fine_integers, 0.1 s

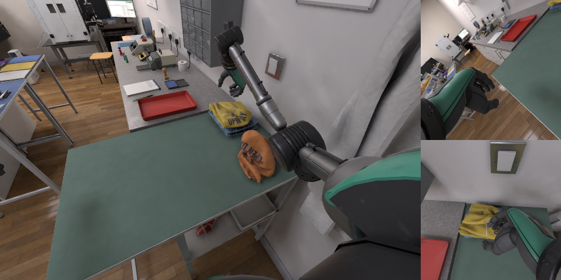R 638 -366 1135, 56 19 -81, -20 -91 -36, 36, tips 15 21 125, 21 72 125, 4 72 125, -12 73 122, -28 75 109. L 498 330 1103, 16 -6 -98, -93 32 -18, 27, tips 15 -26 125, 21 -67 125, 4 -68 125, -13 -68 121, -28 -70 109. Base. Head -25 42. Camera 85 -35 1440, 66 -31 -68, -42 -91 1
63835,-36630,113513,-27022,4371,-7892,3582,1523,2140,12472,2093,7210,12546,402,7232,12543,-1249,7309,12195,-2756,7465,10904,49841,32974,110278,-17579,24745,-2223,2657,1518,-2579,12462,2120,-6705,12527,391,-6766,12500,-1268,-6799,12149,-2757,-6967,10919,0,0,0,-4353,7337

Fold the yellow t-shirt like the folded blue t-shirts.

64572,-36558,113820,-27894,2509,-7385,3558,1538,2132,12474,2080,7199,12543,400,7167,12546,-1246,7315,12192,-2752,7483,10904,49831,32983,110278,-17579,24747,-2227,2698,1505,-2545,12477,2121,-6696,12527,392,-6762,12488,-1266,-6740,12146,-2737,-6916,10932,8,-8,3,-4348,7338
